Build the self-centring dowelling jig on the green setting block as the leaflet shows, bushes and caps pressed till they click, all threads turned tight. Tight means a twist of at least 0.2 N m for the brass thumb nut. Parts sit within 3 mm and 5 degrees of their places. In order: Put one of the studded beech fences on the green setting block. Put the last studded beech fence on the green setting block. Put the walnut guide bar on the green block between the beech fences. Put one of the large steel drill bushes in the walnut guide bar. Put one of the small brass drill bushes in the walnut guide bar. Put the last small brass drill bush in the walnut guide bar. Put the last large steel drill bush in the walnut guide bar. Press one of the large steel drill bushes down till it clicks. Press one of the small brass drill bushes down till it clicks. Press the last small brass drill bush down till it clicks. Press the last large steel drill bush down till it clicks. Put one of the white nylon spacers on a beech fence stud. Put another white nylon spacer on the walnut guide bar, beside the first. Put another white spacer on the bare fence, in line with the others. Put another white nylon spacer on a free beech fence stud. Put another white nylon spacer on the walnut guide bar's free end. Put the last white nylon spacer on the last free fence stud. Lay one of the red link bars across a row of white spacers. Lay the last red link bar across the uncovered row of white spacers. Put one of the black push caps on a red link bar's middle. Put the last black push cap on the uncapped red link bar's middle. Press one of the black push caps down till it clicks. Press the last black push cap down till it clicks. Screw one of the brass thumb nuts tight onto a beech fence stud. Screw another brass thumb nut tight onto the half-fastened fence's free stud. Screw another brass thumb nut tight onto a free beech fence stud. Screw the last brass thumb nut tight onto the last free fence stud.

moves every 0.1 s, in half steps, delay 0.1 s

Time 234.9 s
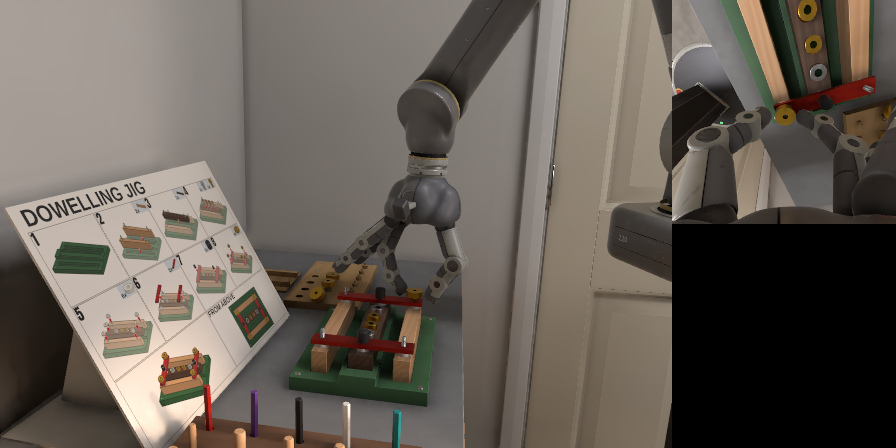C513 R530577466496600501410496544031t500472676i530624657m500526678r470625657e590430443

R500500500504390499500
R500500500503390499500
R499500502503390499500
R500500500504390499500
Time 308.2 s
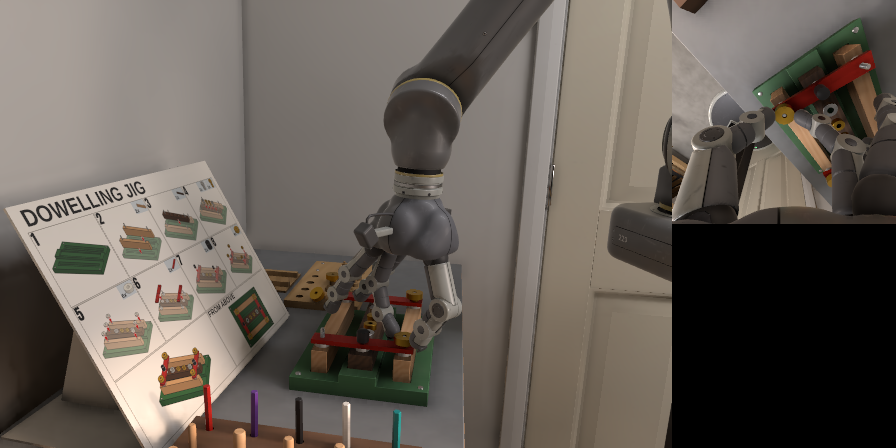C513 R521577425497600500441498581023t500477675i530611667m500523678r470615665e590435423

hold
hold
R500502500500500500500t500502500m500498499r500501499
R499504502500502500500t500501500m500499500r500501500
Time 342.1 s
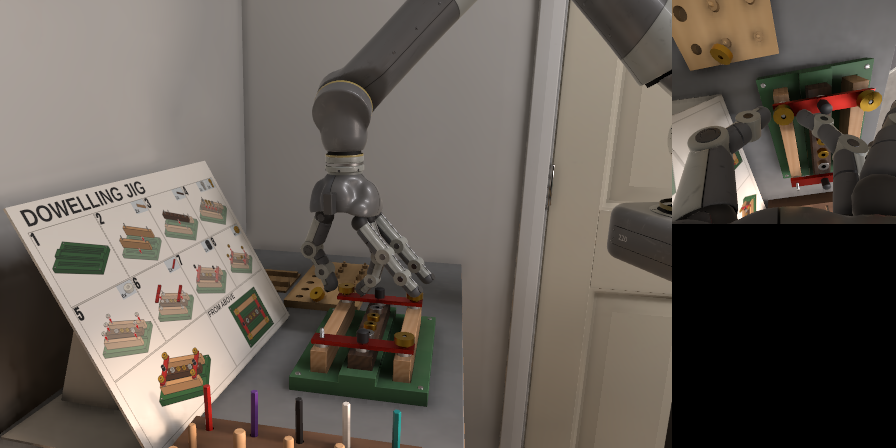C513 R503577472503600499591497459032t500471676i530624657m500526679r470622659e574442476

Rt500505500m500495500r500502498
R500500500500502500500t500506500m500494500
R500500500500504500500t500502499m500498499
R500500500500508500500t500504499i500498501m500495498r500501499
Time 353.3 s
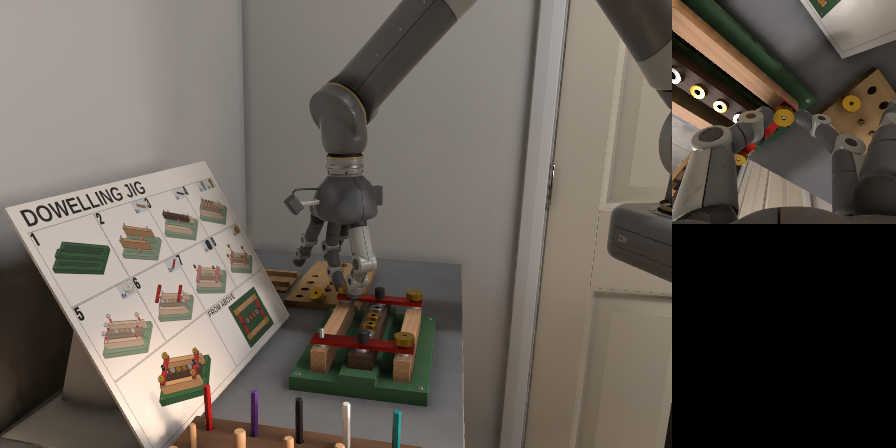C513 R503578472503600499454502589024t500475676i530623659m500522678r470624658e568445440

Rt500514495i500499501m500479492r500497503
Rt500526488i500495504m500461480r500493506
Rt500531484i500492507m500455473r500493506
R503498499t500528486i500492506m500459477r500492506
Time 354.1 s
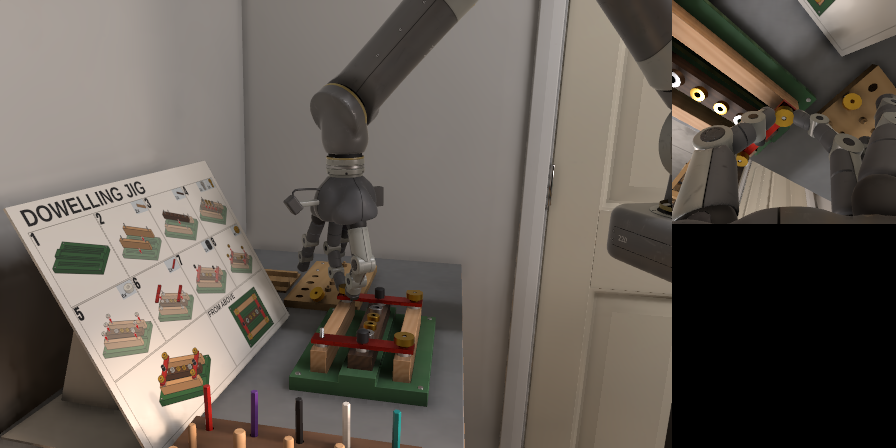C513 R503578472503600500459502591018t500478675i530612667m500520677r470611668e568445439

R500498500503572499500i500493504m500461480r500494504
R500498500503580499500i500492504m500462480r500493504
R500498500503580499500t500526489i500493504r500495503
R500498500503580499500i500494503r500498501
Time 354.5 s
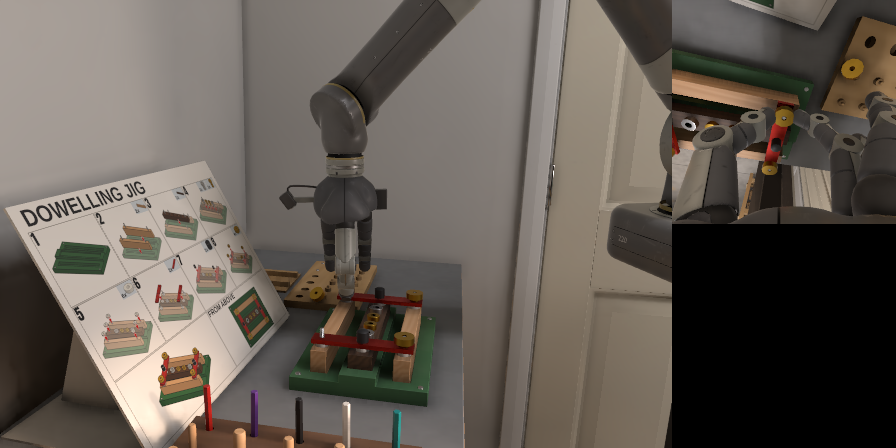C513 R503578472503600499511500599019t500478675i530602673m500520677r470603673e567447434

R500498500502578501500t500525489i500495502r500498501
R500498500502564501500
R500498500502544501500i500497501m500463481
R500498500500528500500
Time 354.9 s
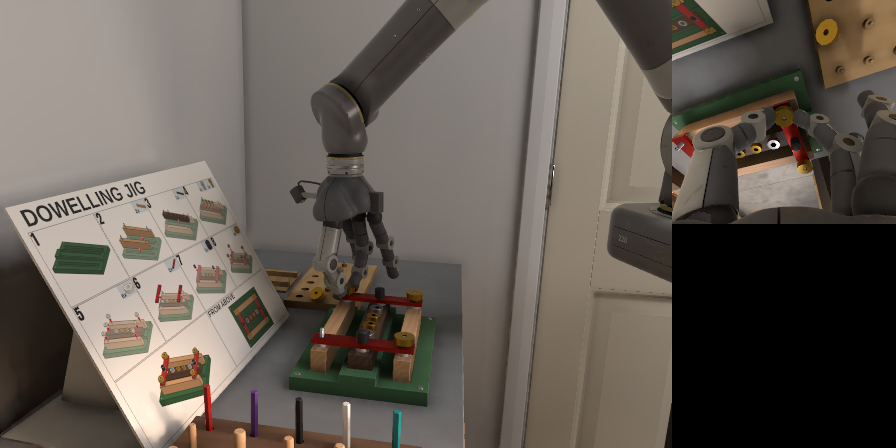C513 R503578472503600499559499581019t500478675i530596676m500520678r470600674e566450427

R500498500500518500500
Rt500524490m500464482r500498500
hold
Rt500523490r500498501
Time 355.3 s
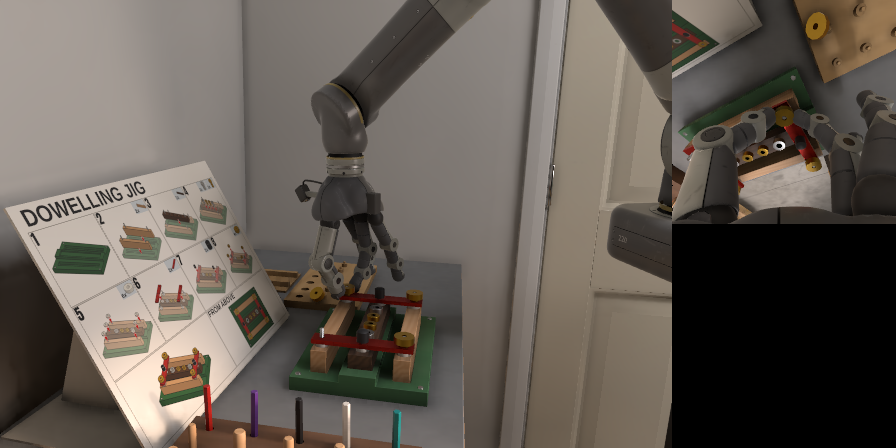C513 R503578472503600499567499574019t500478675i530595676m500520678r470598675e566451425

Rm500465482r500497501
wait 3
R500496500
hold
hold
Rt500517493m500473488
Rt500506498m500490497
Rt500499500m500501500
Rt500498500m500502500
Rt500497500m500502500
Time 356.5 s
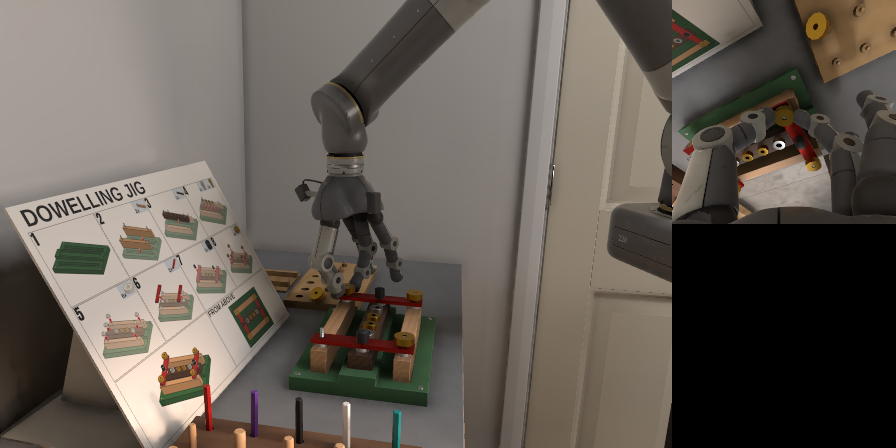C513 R503578472503600499567499574022t500477676i530595676m500522678r470595676e566451425

Rt500496500m500503500
Rt500495500i500514493m500504499r500514493
Ri500520489r500517491
Ri500522486m500502500r500521488
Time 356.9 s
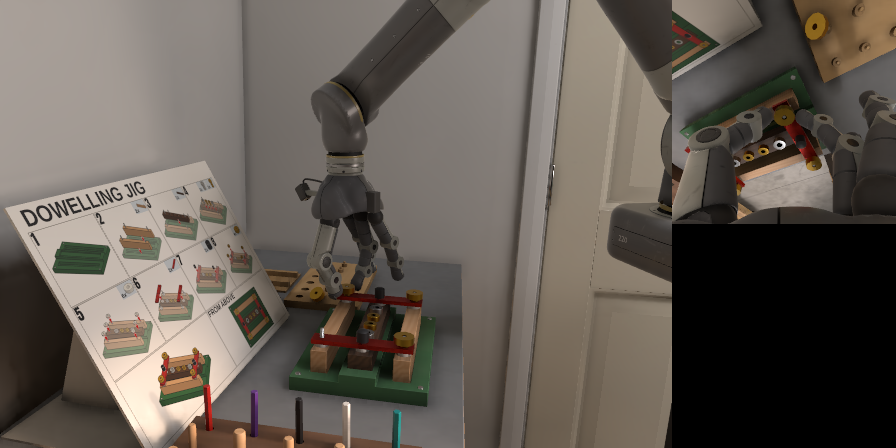C513 R503577472503600499568499574031t500472676i530602673m500526678r470602673e566451425

Ri500515489r500516489
R502498501i500511492r500512490
R502488501i500507495r500505495
R499478502501496498500r500505496
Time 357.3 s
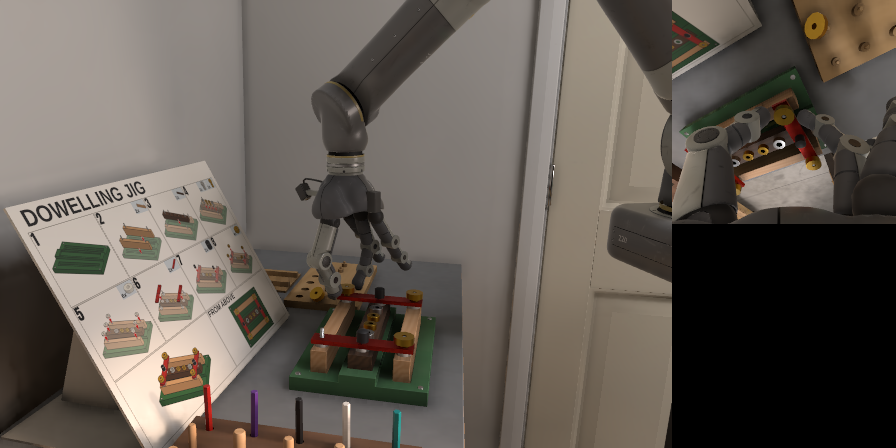C513 R503577472503600499568499574034t500471676i530623659m500527678r470619662e566451425

R490474516496476494500r500506495
R480476533491454490500i500501499
R472484549490434486500r500504496
R469492551491422482500
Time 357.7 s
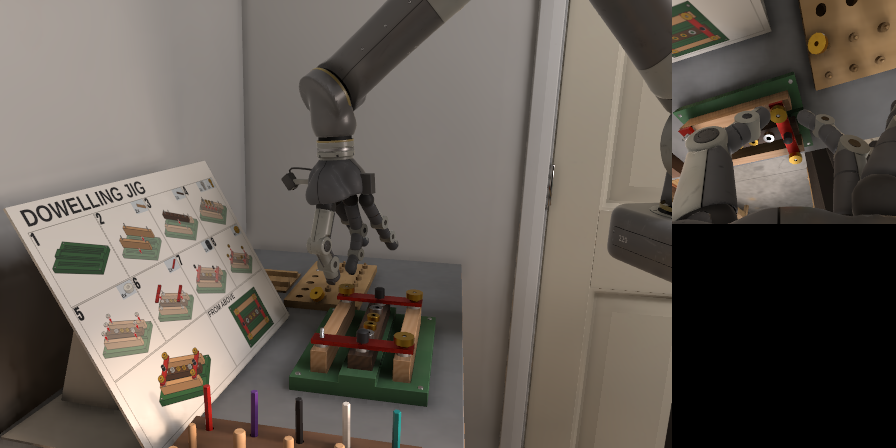C513 R500571477509600497547499588034t500471676i530624657m500527678r470623658e565450431

R471498547493418478500r500502498
R472504543495416477500r500504496
R475512542499416478500
R476520538504416478500
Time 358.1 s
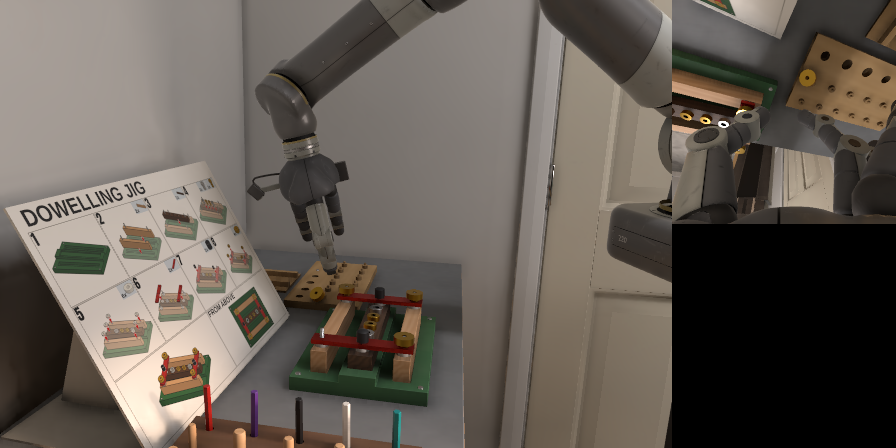C513 R494572488526597504485500599034t500471676i530624657m500527678r470622659e555458443

R480534533507418479500r500503497
R483544524510424484500
R492540512508446490500r500503497
R499530504506470494500e493516476
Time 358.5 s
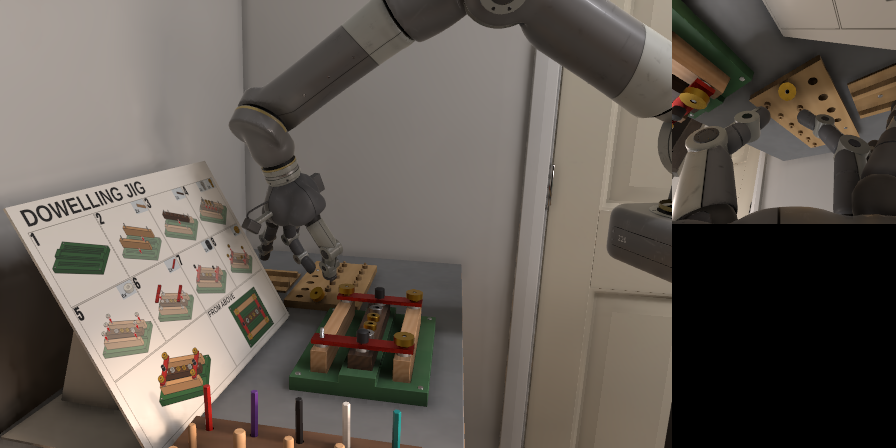C513 R490579495531592526432502573034t500471676i530624657m500527678r470621660e548467443

R499516502503486499500
R500504500502496501500
R501498498r500503497
hold
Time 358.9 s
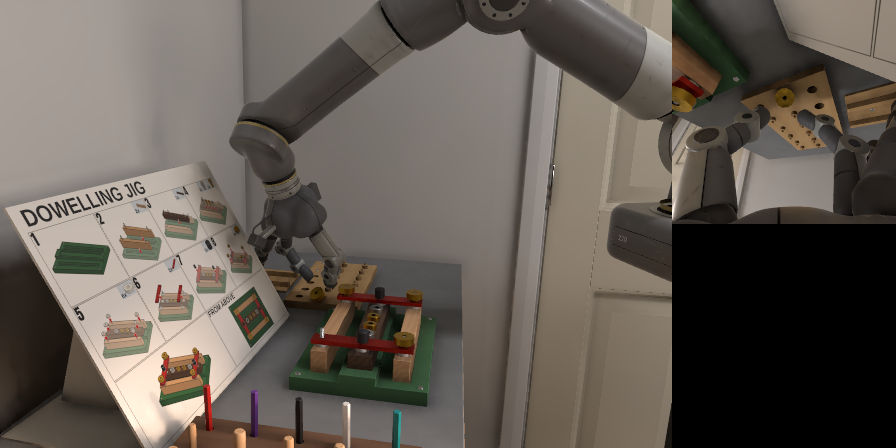C513 R490582496530590531425502567034t500471676i530624657m500527678r470621660e548470441

hold
Rr500503497
hold
R500502500
Rr500503497
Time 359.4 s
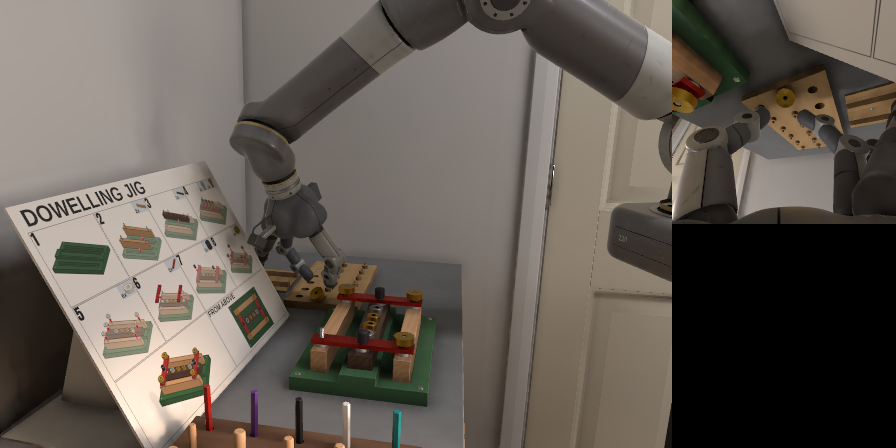C513 R490582495529590531426501567034t500471676i530624657m500527678r470619662e548469440

hold
Rr500503497
Rr500503497
R500502500501500503500
R500508500504498506500
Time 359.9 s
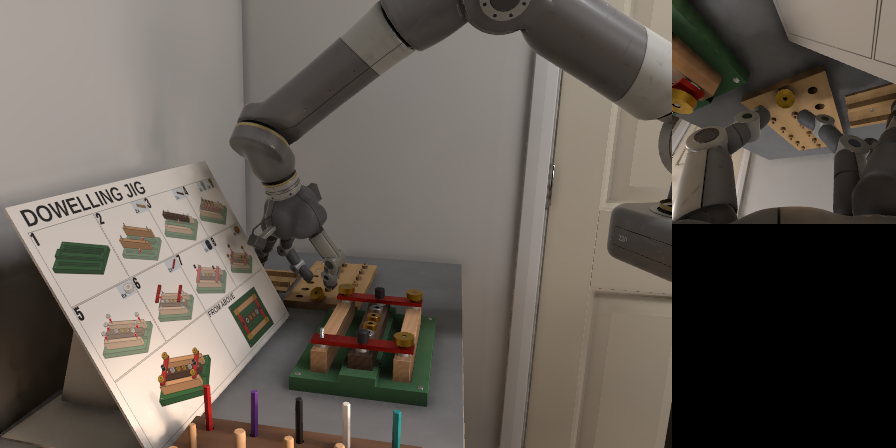C513 R490582495529591531426501567034t500471676i530624657m500527678r470616664e547470440

R500516500504498506500
R500522500r500506495
R500524500
R502518501
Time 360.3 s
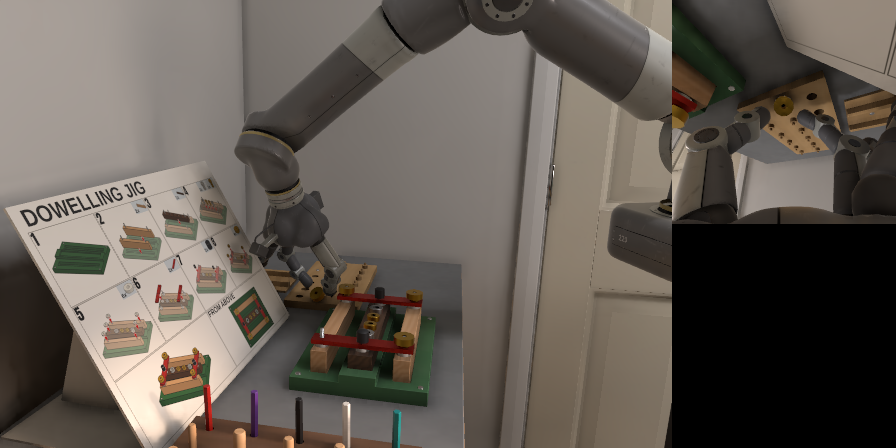C513 R490586495526591533425498566034t500471676i530624657m500527678r470617664e548470439

R500510500r500505496
R500504500r500505496
Rr500505496
Rr500504496
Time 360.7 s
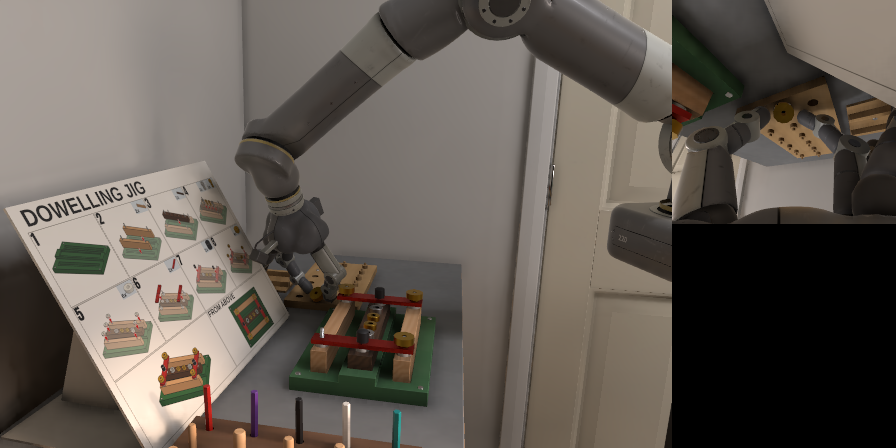C513 R490588495526591533425498566034t500471676i530624657m500527678r470621660e547471439

hold
Rt500505500m500495500
hold
Rm500495500
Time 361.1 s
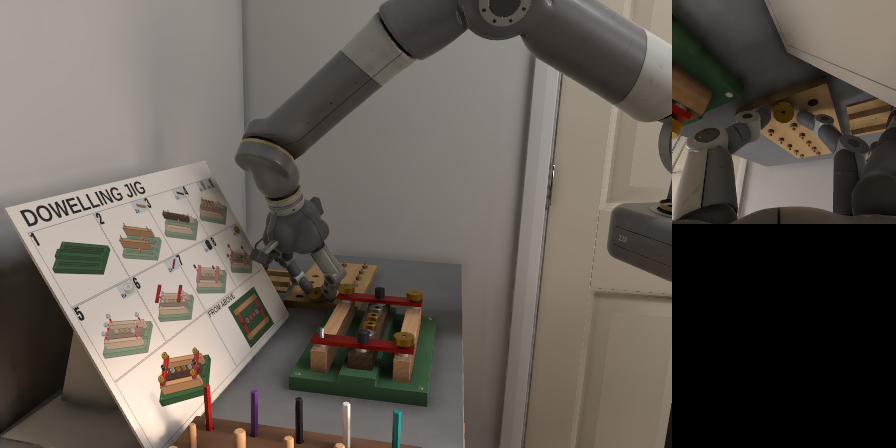C513 R490588495526591533425498566030t500472676i530624657m500525678r470624657e547471439

Rt500504500m500496500
Rt500502499i500498502m500495498r500498502
Rt500503499i500494505m500495498r500494505
R500496500i500493506r500493506
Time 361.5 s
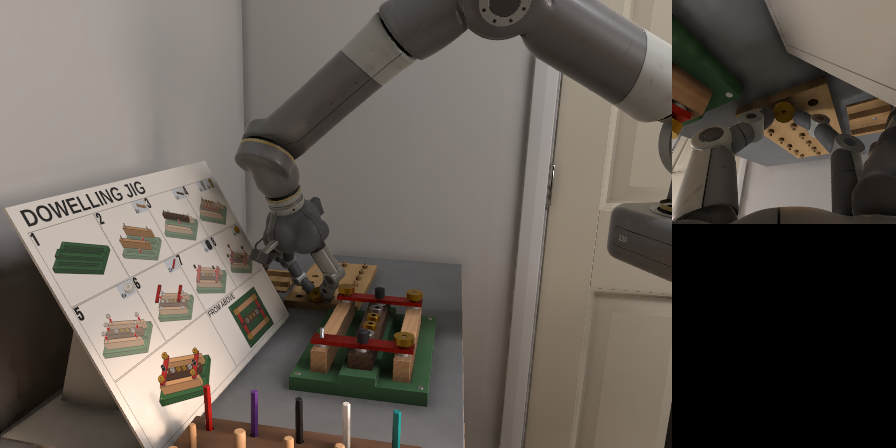C513 R490588495526591533425498566022t500476676i530624658m500521678r470624658e547471439

R500488500i500494505m500496499r500492506
R500470500i500494504r500493506
R501450498r500494505
R505434491i500496503r500495503
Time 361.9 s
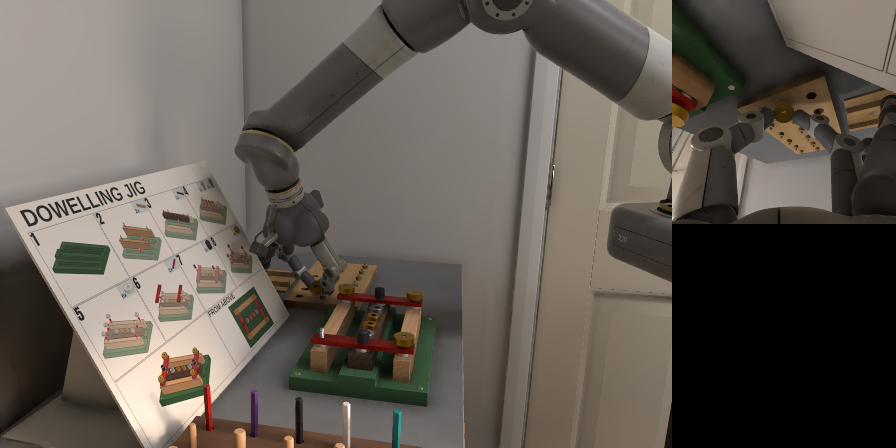C513 R490584495526591533425497566022t500476675i530615665m500521678r470615665e548470439

R508426484i500497502r500499500
R509426474
R515438463r500499500
R519454452500488500500
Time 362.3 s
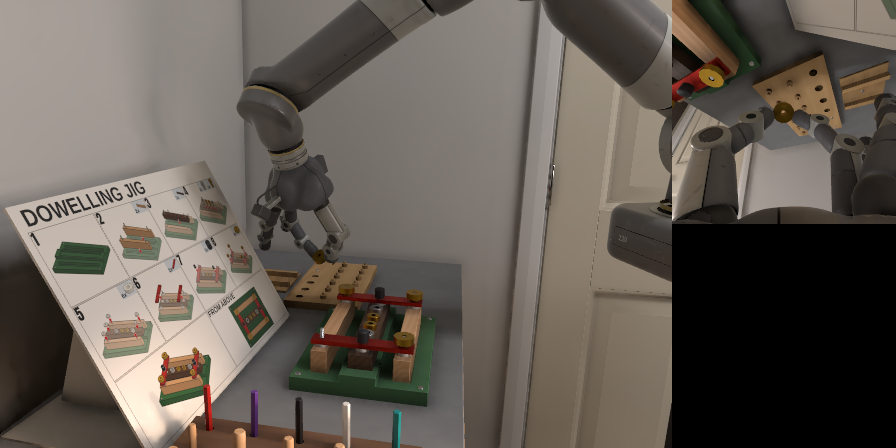C513 R491568491525591533425497566022t500476675i530611667m500521678r470613666e554460437

R522470444497466501500
R528482440495442502500
R530492440493420502500
R526496444489410500500
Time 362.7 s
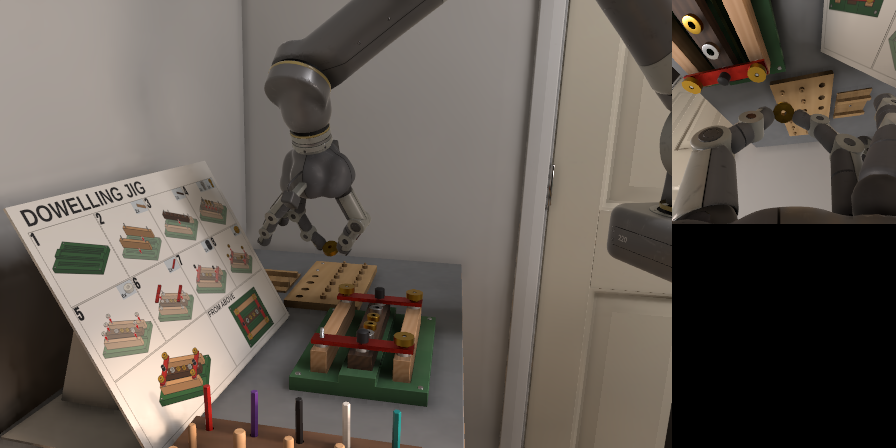C513 R497562477509592537404497529022t500476675i530611667m500521678r470610668e571444432

R521498448487406500500
R517500451487406500500
R514500454488406498500
R510498459489410496500
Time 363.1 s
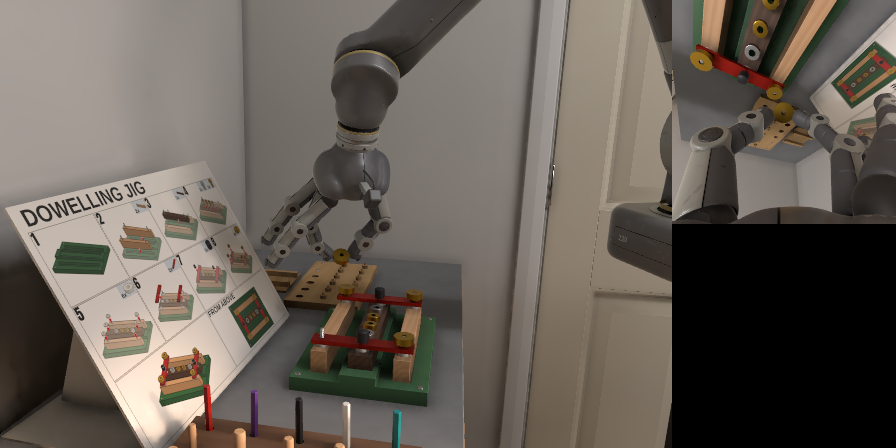C513 R501562467487595528406498466022t500476675i530611667m500521678r470610667e583434437

R506498466489418494500
R502500469492424493500
R501500468494426492500
R497500467494424492500
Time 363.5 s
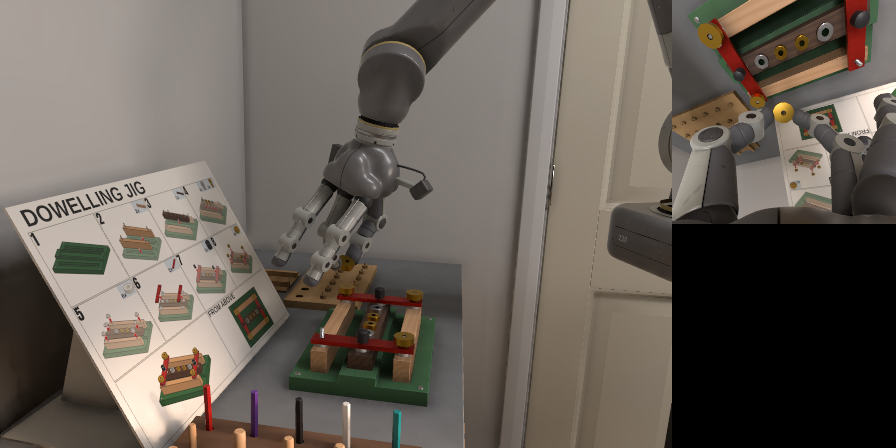C513 R502562458479597511445498417022t500476675i530611667m500521678r470610667e590430448

R494500468495422490500
R492500468496420488500
R492500463498418489500
R487500459500412489500
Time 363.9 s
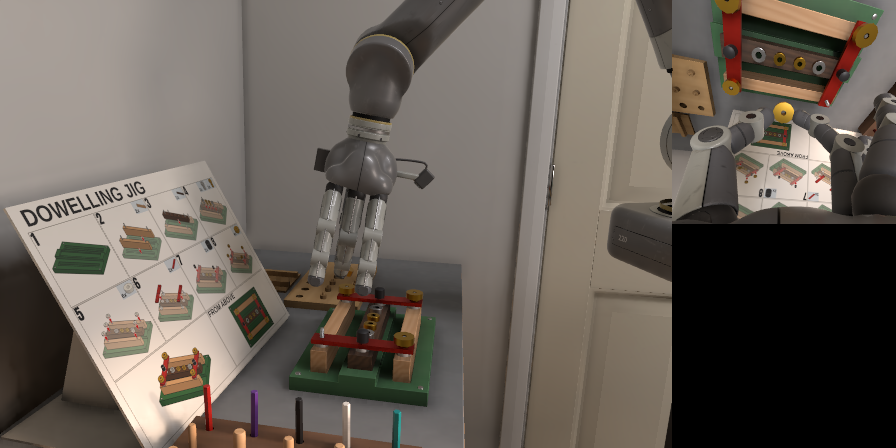C513 R501562450484599497503498400022t500476675i530611667m500521678r470610667e588430455

R484500456502406488500
R481502451504406489500
R481506447506406489500
R480510444509406493500
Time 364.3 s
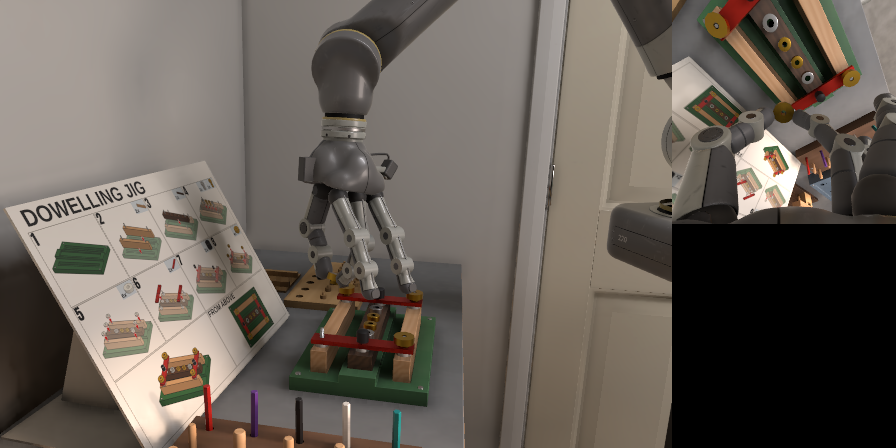C513 R497562440497600493568497427022t500476675i530611667m500521678r470610667e580435460

R481516447508414494500e455530482
R486522461506440496500
R493522478504466499500
R498512493501484503500
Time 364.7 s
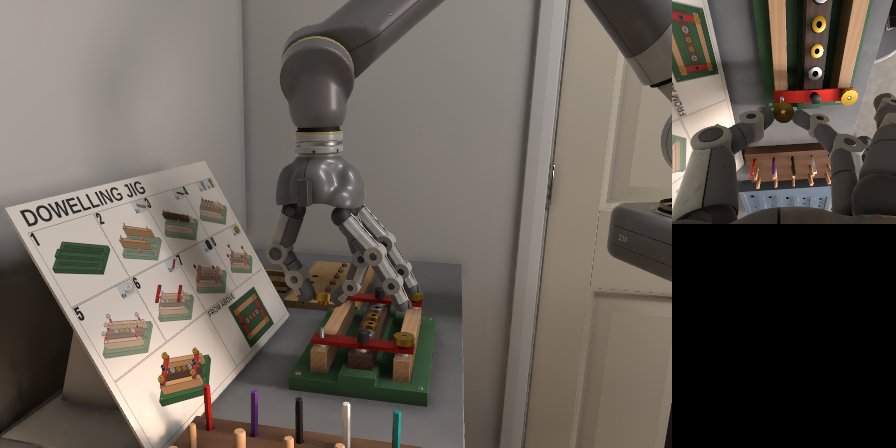C513 R494566430504600499596496473022t500476675i530611667m500521678r470610667e570442457

R501500498499496502500
R500498500
hold
hold
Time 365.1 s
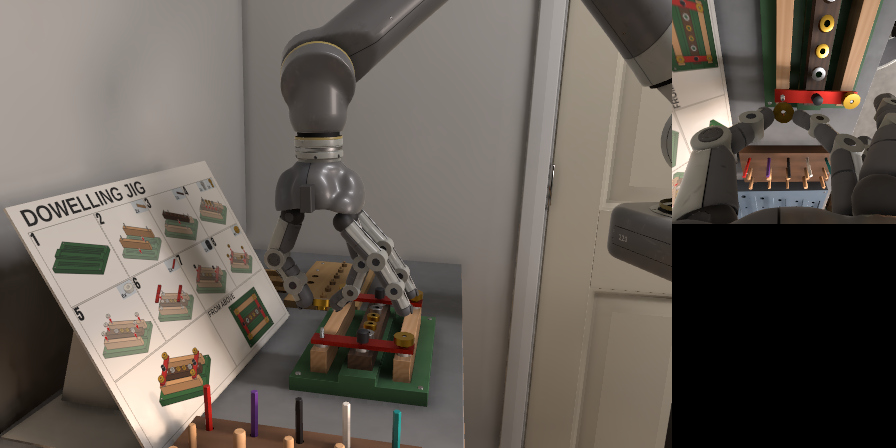C513 R494567429503600499597497478022t500476675i530611667m500521678r470610667e569443457

R501506503504500499500
R499514502510500497500
R498524499517500495500
R498532499521500495500
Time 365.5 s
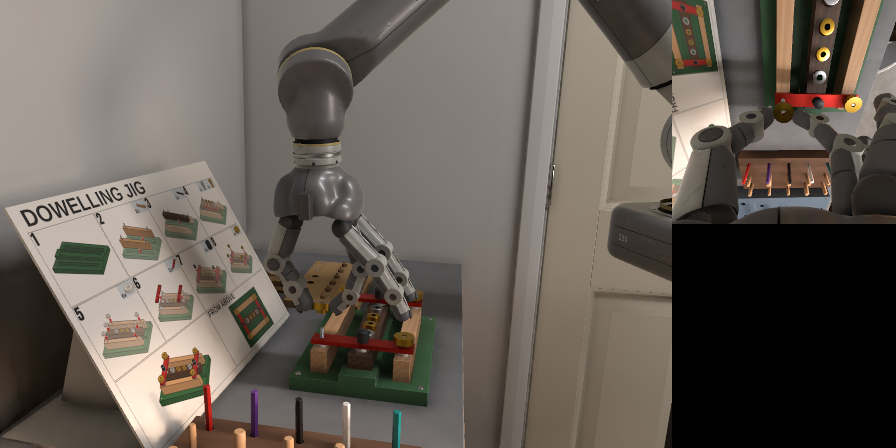C513 R494569430505600504597497477022t500476675i530611667m500521678r470610667e568444455

R501528498515500499500
R503522499506500500500
R501516503
R499514502t500503499m500497499
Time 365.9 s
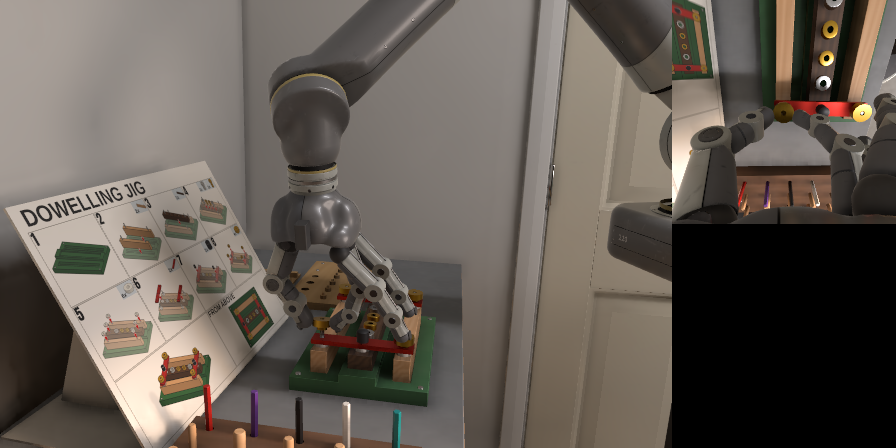C513 R494575430506599513597497477022t500476675i530611667m500521678r470610667e563448450

hold
hold
R500500500
hold
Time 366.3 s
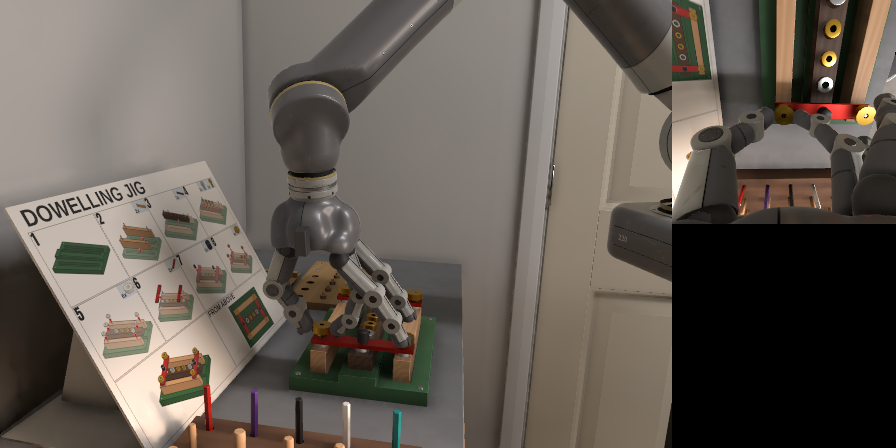C513 R494577430506599513597497477022t500476675i530611667m500521678r470610667e563449450

Rm500497500
Rt500501500m500499500
Rt500499500m500501500
Rt500497500m500502500
Rt500497500m500503500
hold
Ri500505497m500502499r500505497
Ri500509493m500502500r500509494
R500500500498500499500t500499500i500510492r500511492
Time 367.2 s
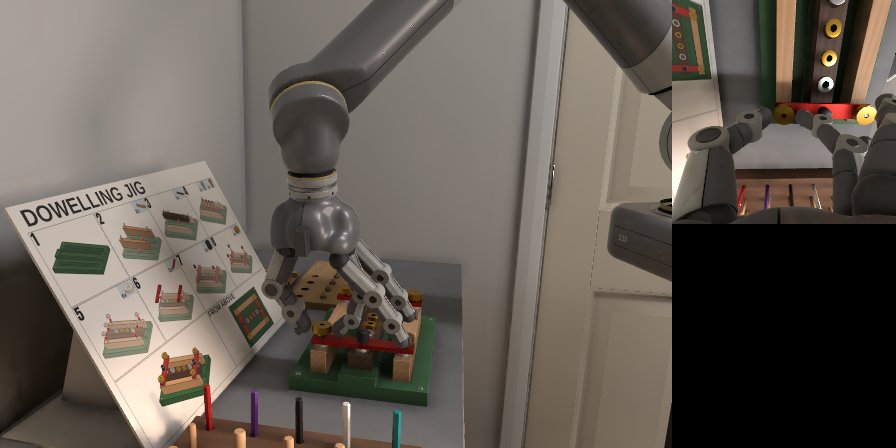C513 R494577430506599513597497477029t500473675i530614666m500525678r470612666e563449450

R501500503491500501500i500508493r500509493
R501498504486500504500i500506496r500506495
R501496509483500505500r500504497
R502498507482500504500i500502499
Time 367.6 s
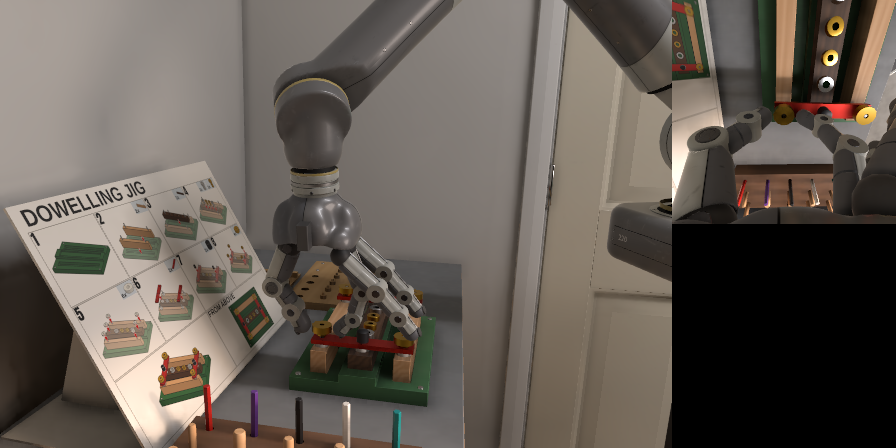C513 R494576430505600506597497477030t500472675i530624658m500526678r470623658e563448453

hold
hold
hold
hold
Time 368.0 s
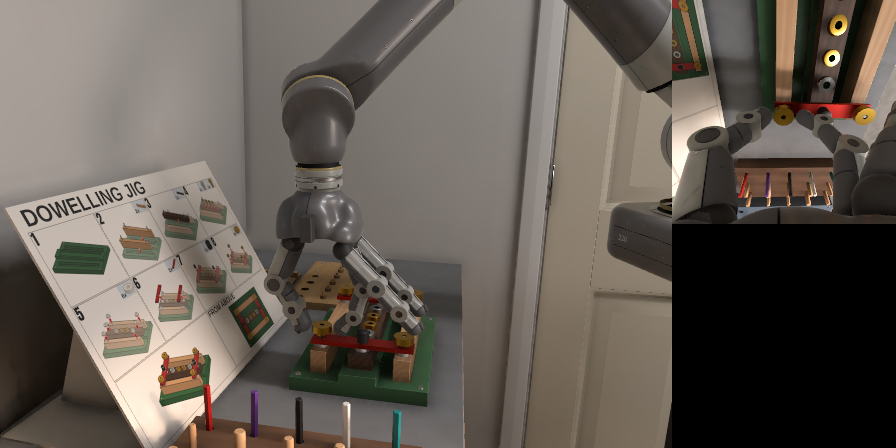C513 R494576431503600500597497478030t500472675i530625657m500526678r470625657e565446458

R499498502500494500500
R500500500500488500500
R500500500498486499500
R500500500498488499500
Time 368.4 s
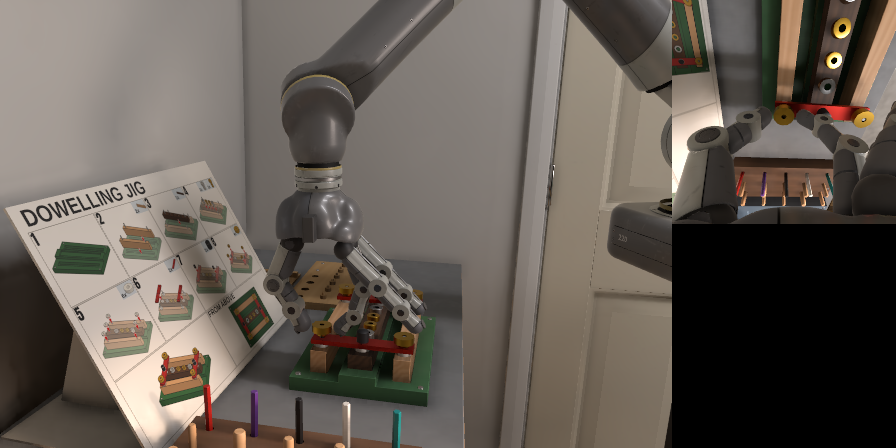C513 R494576431503600500599497484030t500472675i530625657m500526678r470625657e565447458

R500500500500492500500
hold
hold
hold
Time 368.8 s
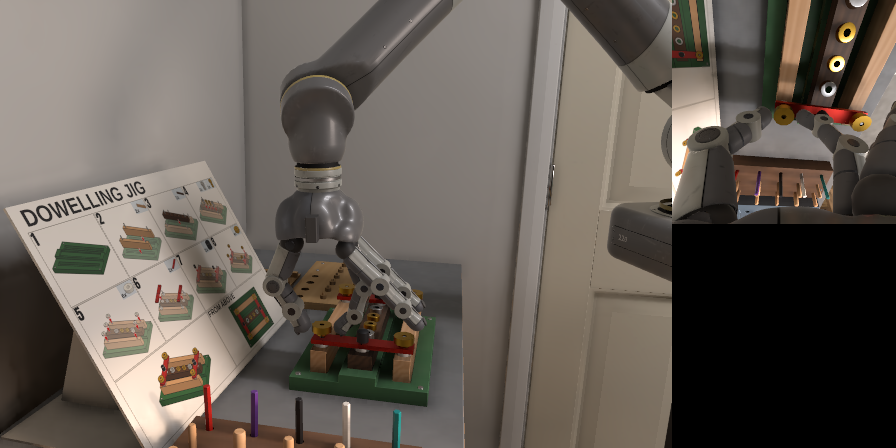C513 R494576431503600500599496489030t500472675i530625657m500526678r470625657e564447459

R500500500500502500500t500503501m500496500
R500500500500506500500t500504501m500495500
R500498500500508500500m500495500
R500498500500514500500t500502499m500497499
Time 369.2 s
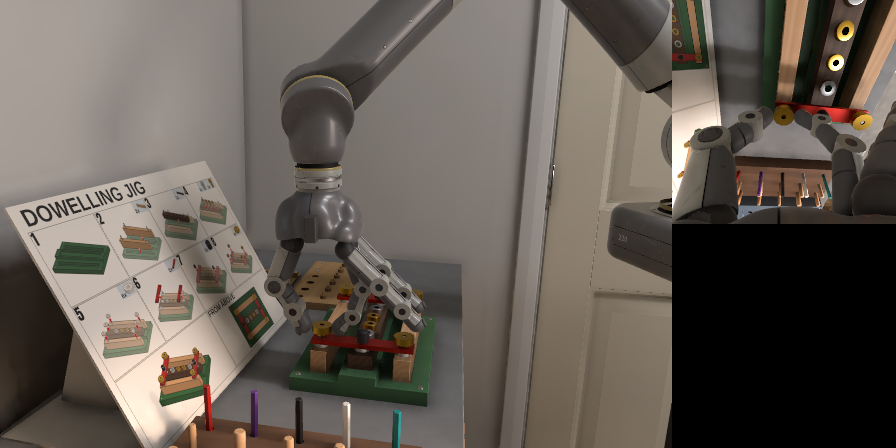C513 R494576431504600499599496486025t500475676i530625657m500522678r470625657e564447459

R500500500502550501500t500503499i500497503m500495499r500497503
R500500500504588499500t500504499i500495504m500494499r500495504
R500500500504604499500i500494505r500494505
R500500500503610499500i500496503m500495498r500495504
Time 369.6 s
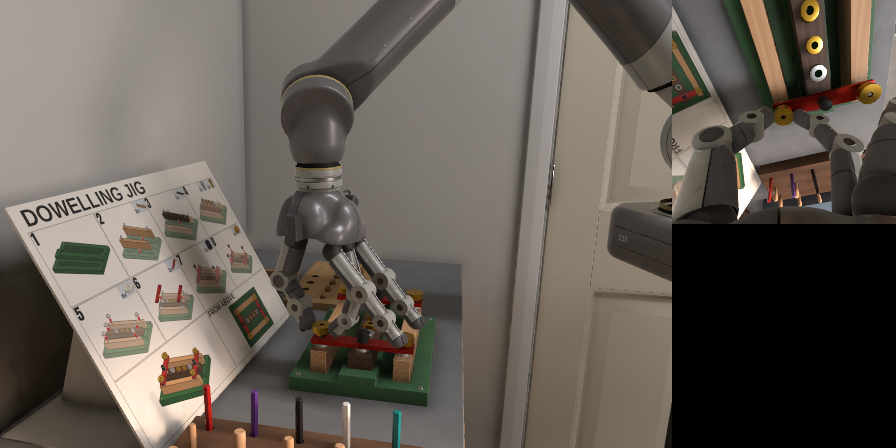C513 R494576431504600500581497442022t500476676i530620661m500521678r470621660e565446455

R500500500503612499500r500494505
R500500500504610499500i500502499r500494504
R500500500504610499500r500496503
R500500500504610499500
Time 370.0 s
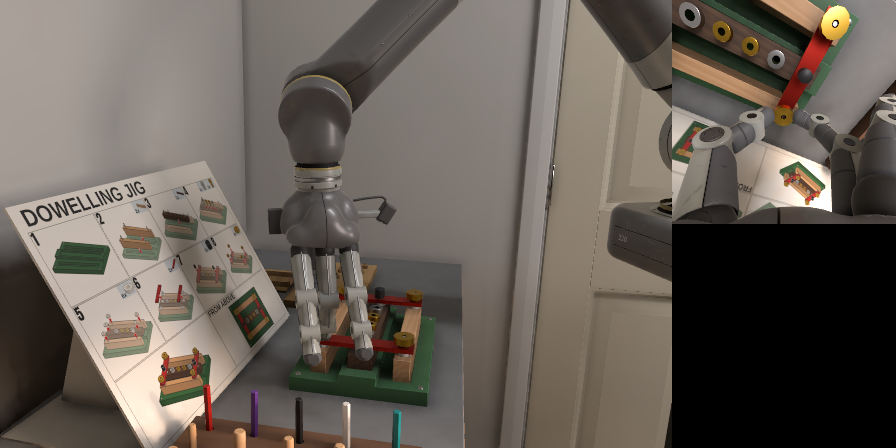C513 R494576431503600499509499400022t500476676i530615665m500521678r470614666e566445448

R500500500504610499500i500501499m500496499r500497502e509500457
R500498500504610499500i500499501r500498501
R502498501504612499500
R502500501504612499500i500498501r500499501
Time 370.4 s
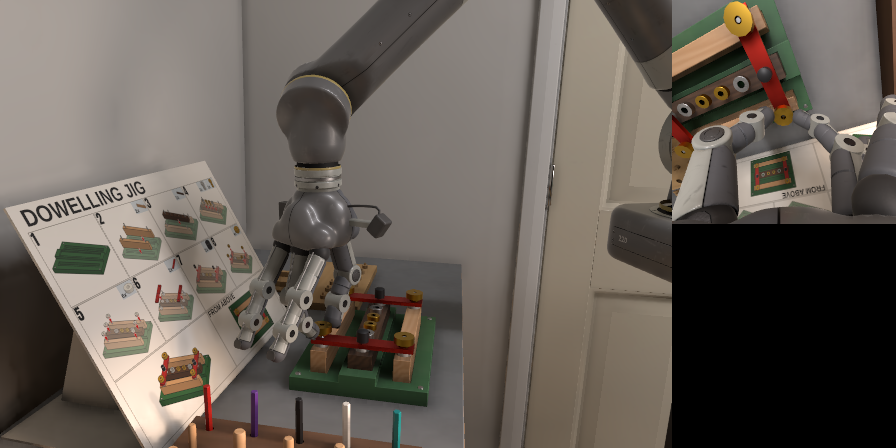C513 R494576431503600499431502428022t500476676i530617664m500521678r470611667e568445439

R500500500504610499500i500500499
R500500500504610499500
R500500500503610499500i500497502r500499500
R500500500503610499500
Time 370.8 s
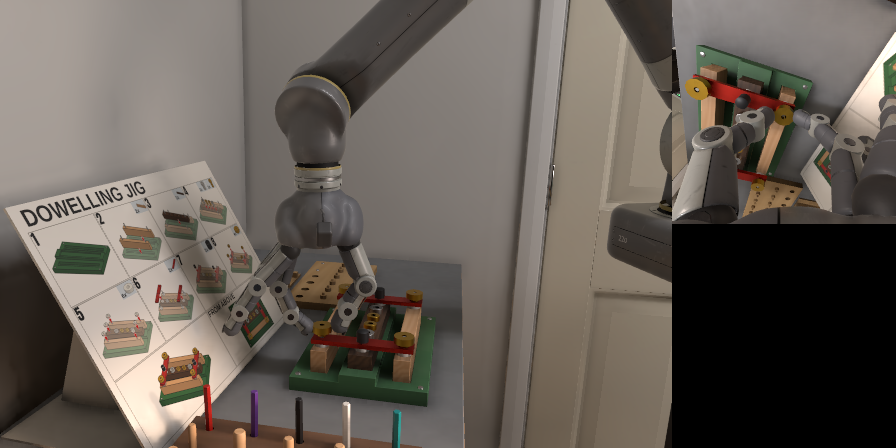C513 R494576431503600500400503506022t500476676i530615664m500521678r470611668e569446431

R500500500504610499500
R501500498504610499500
R503500499504612499500e507514451
R502500501504610499500
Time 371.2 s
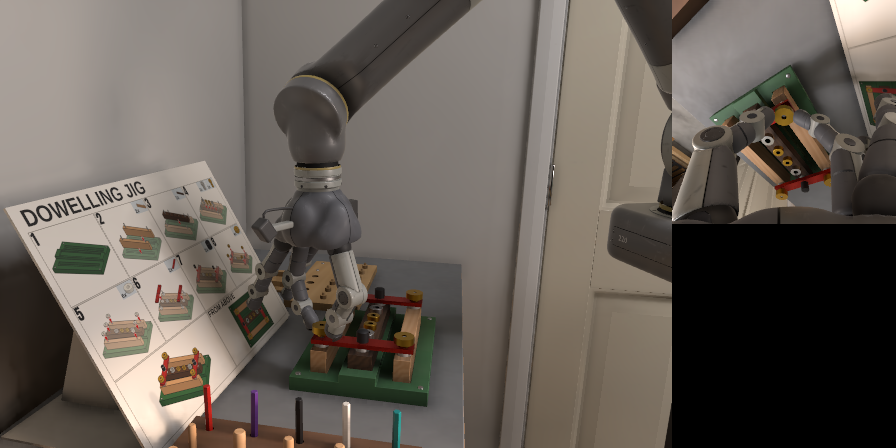C513 R494576431503600499439503580022t500476676i530611667m500521678r470610668e570448423

R500500500504610499500
R500500500504610499500
R500500500504610499500
R500500500504610499500
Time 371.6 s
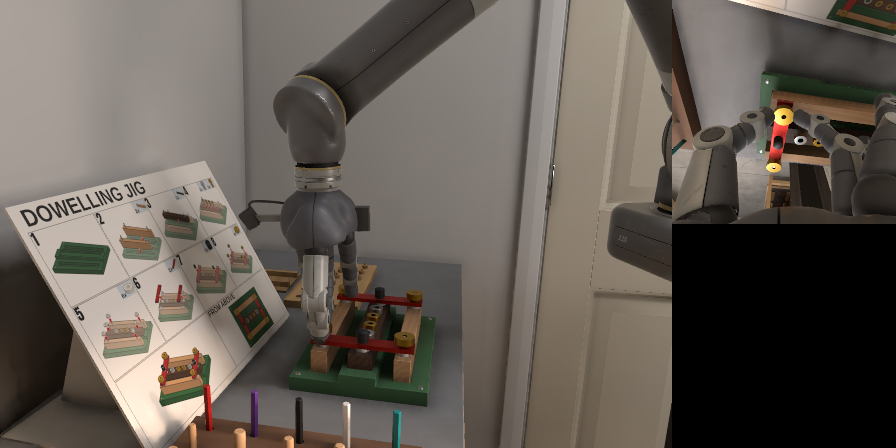C513 R494576431503600499521500598022t500476676i530611667m500521678r470610668e571452412

R500500500504610499500
R500500500504610499500
R500500500504610499500
R500500500504606499500e505544449
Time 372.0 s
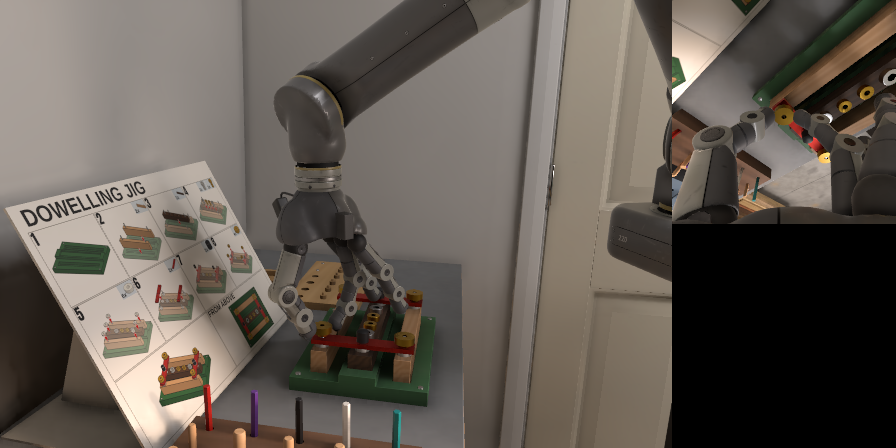C513 R494576431503600499588497548022t500476676i530611667m500522678r470610668e573459402

R500500500502568501500
R500500500500522500500
R500500500500502500500
R500500500
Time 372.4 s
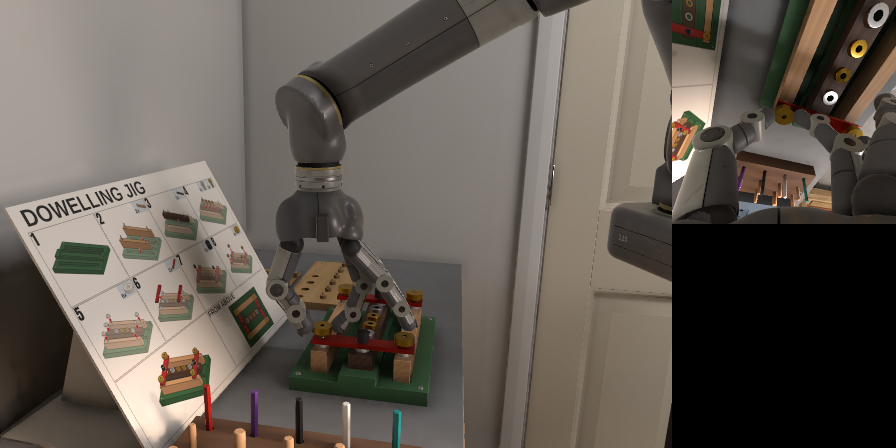C513 R494576431503600499600497509022t500476676i530611667m500522678r470610668e573465395

Rt500502499i500499500m500496499
R500500500500494500500t500501500m500498500
R500500500500484500500t500499500i500501500m500501500
R500500500498450499500t500498500i500501500m500502500
